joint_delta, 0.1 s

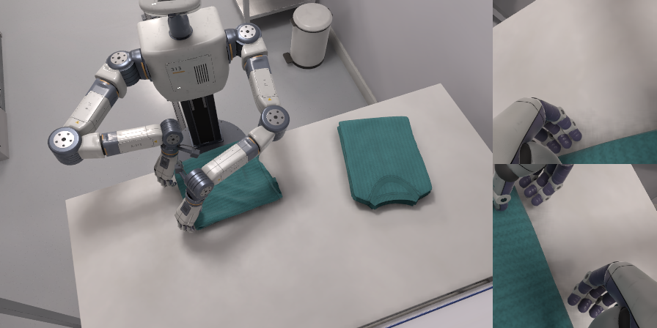R joints 92 40 -101 132 69 -100 139, 400 -145 44, -16 16 -97, 66 -71 -23, 42, tips 14 19 124, 21 75 125, 4 75 125, -12 76 122, -28 78 109. L joints 81 3 -84 69 79 -69 2, 569 -118 44, -11 21 -97, -44 87 24, 42, tips 15 -19 124, 21 -76 125, 4 -75 125, -12 -76 122, -28 -78 109. Torso joints 598. Base. Camera 1085 -11 1333, -45 9 -89, 26 97 -4

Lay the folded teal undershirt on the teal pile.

R488494492495484505505501t500500500i500500500m500500500r500500500l500500500 L491501497499494508498501t500500500i500500500m500500500r500500500l500499500 B500500500
